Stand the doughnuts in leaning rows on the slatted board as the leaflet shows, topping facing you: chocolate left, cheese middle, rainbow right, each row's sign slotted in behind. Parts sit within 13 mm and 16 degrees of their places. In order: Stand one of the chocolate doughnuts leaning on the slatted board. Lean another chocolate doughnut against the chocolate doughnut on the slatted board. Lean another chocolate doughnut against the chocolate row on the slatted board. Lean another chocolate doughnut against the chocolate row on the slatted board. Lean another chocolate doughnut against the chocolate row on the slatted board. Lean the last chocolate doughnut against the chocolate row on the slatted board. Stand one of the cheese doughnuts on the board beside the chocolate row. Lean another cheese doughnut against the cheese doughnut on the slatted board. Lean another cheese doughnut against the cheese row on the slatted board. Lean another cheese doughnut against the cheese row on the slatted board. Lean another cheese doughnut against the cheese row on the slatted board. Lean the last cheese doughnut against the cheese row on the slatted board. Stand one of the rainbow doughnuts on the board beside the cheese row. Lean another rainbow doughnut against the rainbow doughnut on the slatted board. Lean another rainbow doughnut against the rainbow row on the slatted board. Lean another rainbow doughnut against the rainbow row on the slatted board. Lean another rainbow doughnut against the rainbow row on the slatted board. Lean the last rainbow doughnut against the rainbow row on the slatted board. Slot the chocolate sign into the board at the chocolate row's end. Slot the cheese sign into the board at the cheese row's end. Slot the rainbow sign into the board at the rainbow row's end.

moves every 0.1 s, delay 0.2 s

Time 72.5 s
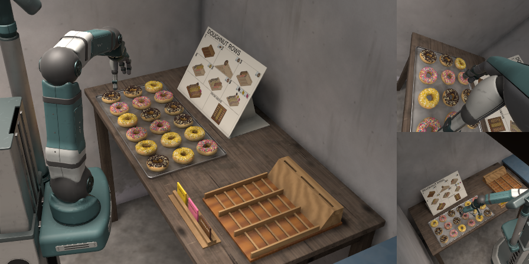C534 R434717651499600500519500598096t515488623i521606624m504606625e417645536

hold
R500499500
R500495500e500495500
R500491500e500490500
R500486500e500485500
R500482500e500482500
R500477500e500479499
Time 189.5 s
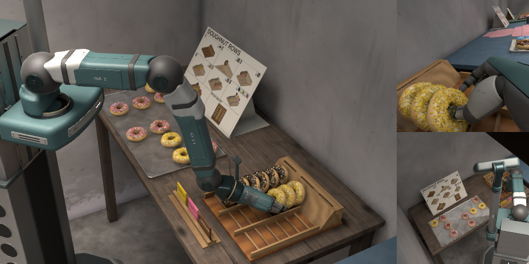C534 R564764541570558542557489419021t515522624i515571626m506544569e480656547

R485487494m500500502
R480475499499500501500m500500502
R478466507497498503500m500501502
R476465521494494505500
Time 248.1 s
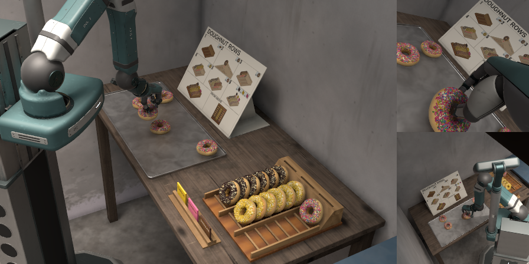C534 R466749650502598518575487565013t516526624i515564625m507544564e440614615

R538496459506519501500
R538496459506519500500
R538496458506519500500
R538496458506519500500
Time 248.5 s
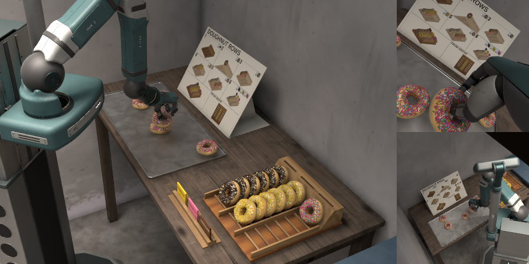C534 R479748636505597525588484545013t516526624i515564625m507544564e450614605

R538495458506518499500
R538495457506518499500
R539495457506519499500
R540495456506518499500
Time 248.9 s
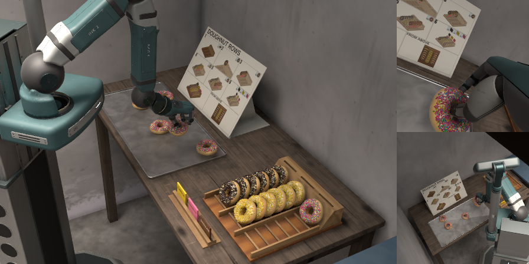C534 R494745620513594531596481518013t516526624i515564625m507544564e458614594

R540495456506518499500
R539495455506518498500
R539495455507517498500
R540495456507516497500
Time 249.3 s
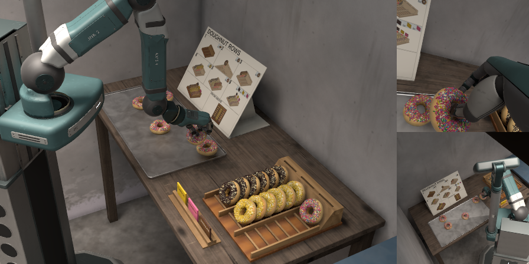C534 R510743603522591535597479491013t516526624i515564625m507544564e464615581

R539496456506516497500
R539496455506515497500
R539495456506514497500
R539495456506514496500
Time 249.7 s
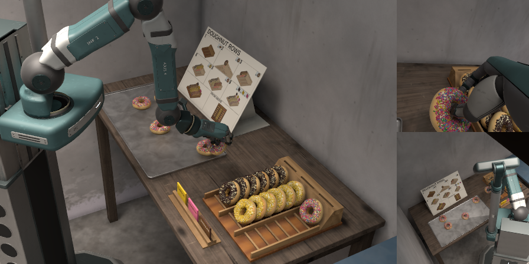C534 R527741586534586538592478467013t516526624i515564625m507544564e467617570

R538495456506513496500
R538495456506513496500
R538495456506512496500t500507499
R538495456506512496500
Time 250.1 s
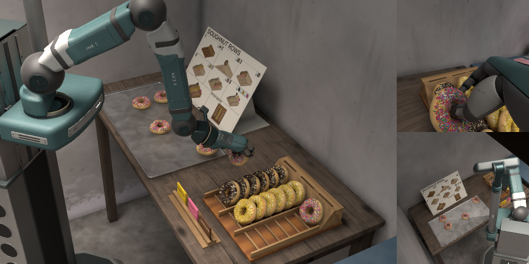C534 R545739567547580538582478447013t516526624i515564625m507544564e470620561

R538495457506511496500
R538495457506511495500
R538497457506510495500
R538500457506510495500
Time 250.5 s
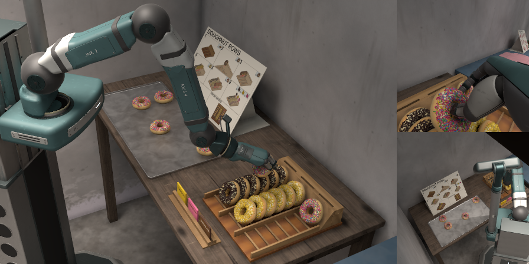C534 R560737552556574537572479434012t515527624i515564625m507544564e472626553

R535507459506509496500
R532517462505508496500
R528526467504507496500
R523533473503505496500
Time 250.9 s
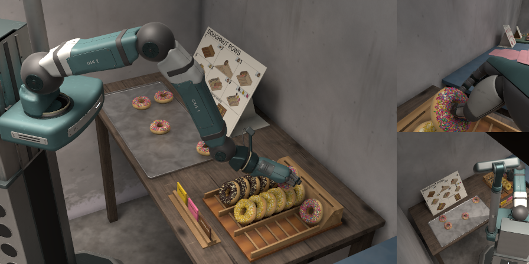C534 R576741534566567535561481423012t515527624i515564625m507544564e476637546

R517534479502504497500
R511529486502503498500
R506519492
R502509496
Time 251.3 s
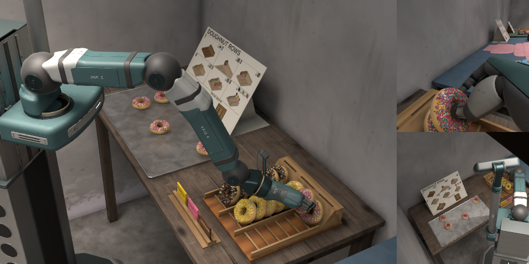C534 R583752527569563534557482420012t515527624i515564625m507544564e479655542

hold
hold
hold
hold
hold
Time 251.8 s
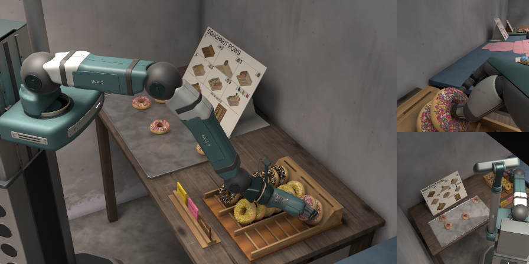C534 R584755526570563534556482419012t515527624i515564625m507544564e479658541

R500500501
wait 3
R501502499502501500500
R501504499504502501500
R500507499505502502500
R499508498505502503500
R499511498
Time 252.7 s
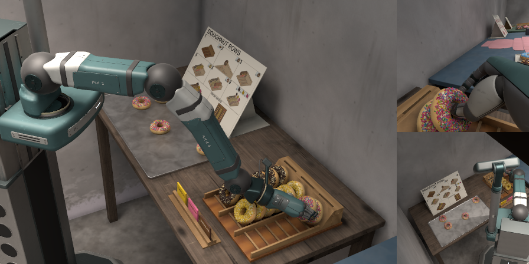C534 R584757526569562536555487417012t515527624i515564625m507544564e479659541

R499514498502501501500
R499515499
R498513499
hold
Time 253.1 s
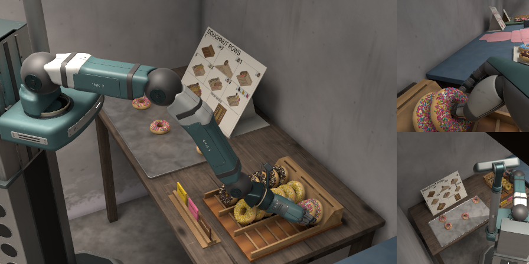C534 R583763525569562537554490416012t515527624i515564625m507544564e479664541

R499502499t502506498
hold
hold
Rt501505499i501496499
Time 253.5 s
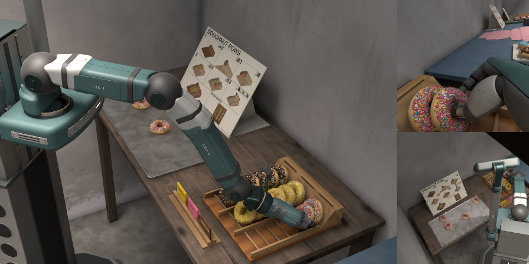C534 R583764525569563536553490416012t516527624i515564625m507544564e479665541

Rt500501500i500499500
Rt500499500i500501500
Rt500497500i500503500
Rt500495500i500505500
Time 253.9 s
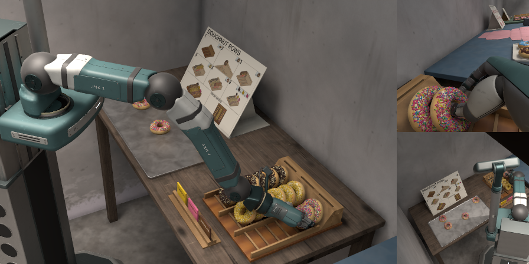C534 R583764525569563536553490416014t516526624i515565625m507544564e479665541

Ri500504500
Rt500498500i500504500m500500502
hold
R499499500m500499504
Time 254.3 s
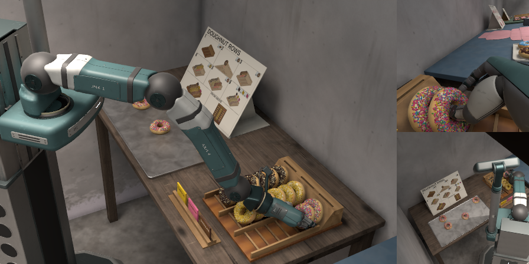C534 R583764525569563536553490416020t516522624i515570625m507544565e479665541

R492494497500501500500i500501500m500499505
R485486494m499500506
R480475499499500501500m499500505
R478466508498498502500t499500500m500500502
R476465522497496503500m500500502
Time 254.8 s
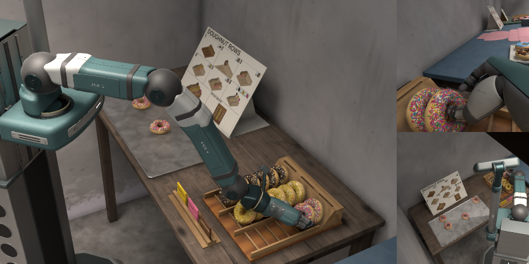C534 R578758524569563535553490416020t516522624i515571625m506543572e479656540

R475470534496493504500
R473480542494491504500
R471490546494489505500
R469497548494489505500
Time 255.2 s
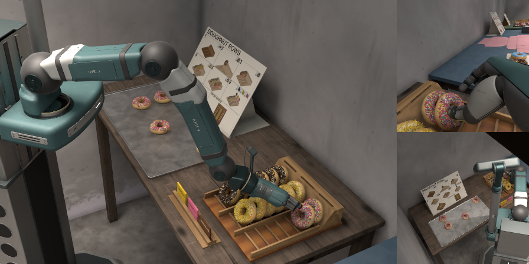C534 R567746535563568537560487421020t515522624i515572625m506543574e476638545

R469501549493488505500
R469502549493487504500
R470502550494487504500
R469502550494487504500
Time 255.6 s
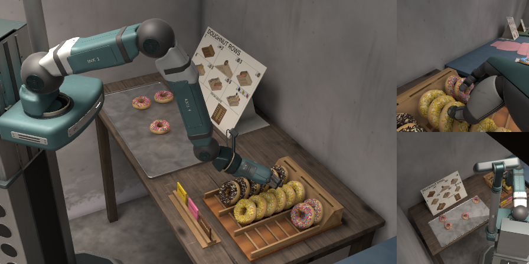C534 R555746551554575539571484431020t515522624i515572625m506543574e474630553

R469502549493486504500
R469503549493486504500
R470502550494485504500
R469502550494485503500
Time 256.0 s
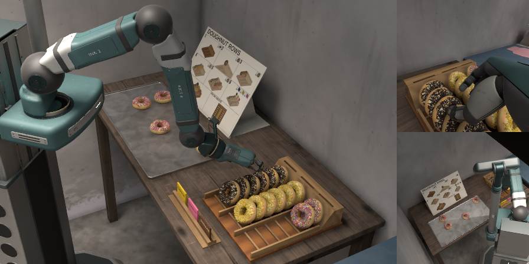C534 R542747570542581540583482448020t515522624i515572625m506543574e472625563

R469502549493484503500
R469502549493484503500
R469502549493484502500
R468502549493483502500
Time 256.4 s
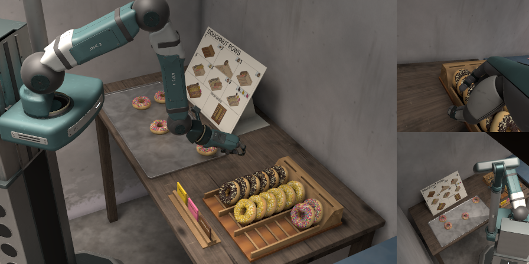C534 R529748589530587539593482468020t515522624i515572625m506543574e470622574

R468501549493483502500
R468501549494483501500
R468502549494482501500
R469502548493482501500
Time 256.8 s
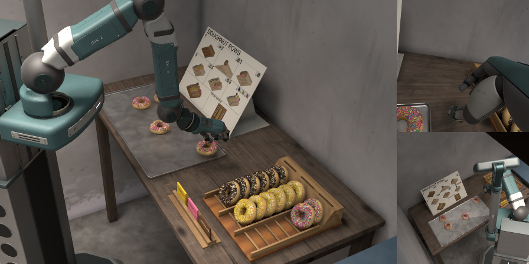C534 R514749611518592535598482497020t515522624i515572625m506543574e465619586

R469502548493482501500
R468502547494482500500
R468502547494482500500
R469501547494482500500
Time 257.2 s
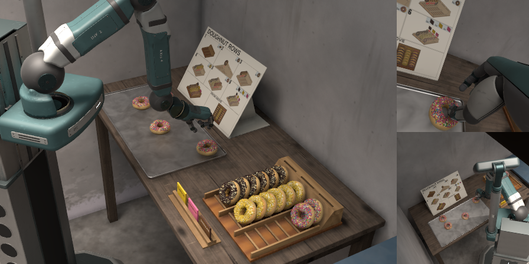C534 R501750629509595529596484524020t515522624i515572625m506543574e459618598

R469501547494482500500
R468502547494482499500
R467502546494482499500
R467502547494482499500
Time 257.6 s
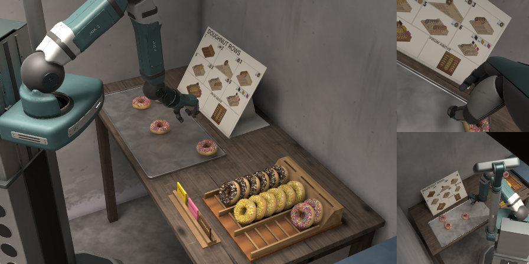C534 R490751645504597523588486546020t515522624i515572625m506543574e451617608

R467501547494482499500
R467501548494482498500
R467502548494482498500
R466502548494482498500
